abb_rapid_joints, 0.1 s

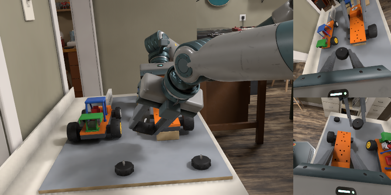R joints 41 41 -29 104 -92 83 -38, 615 -177 53, 13 69 -71, 98 -19 0, 66. L joints 89 30 -100 95 -89 33 -36, 702 -32 79, 28 -67 -68, -92 1 -39, 52. Torso joints 614. Camera 813 598 343, -18 -94 -29, -98 21 -7
T_ROB_R: MoveAbsJ [41.3,41.5,-29.2,104.1,-92.3,82.5,-38.5], vmax, fine, tool0;
T_ROB_R: g_MoveTo 65.9;
T_ROB_L: MoveAbsJ [89.1,30.4,-99.6,95.3,-89.1,33.2,-36.2], vmax, fine, tool0;
T_ROB_L: g_MoveTo 52.2;
Set_torso [614.1];

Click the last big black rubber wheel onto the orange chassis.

T_ROB_R: MoveAbsJ [41.4,41.5,-29.3,104.2,-92.4,82.7,-38.3], vmax, fine, tool0;
T_ROB_R: g_MoveTo 55.5;
T_ROB_L: MoveAbsJ [93.2,24.5,-100.6,91.7,-87.2,42.3,-52.8], vmax, fine, tool0;
T_ROB_L: g_MoveTo 42.2;
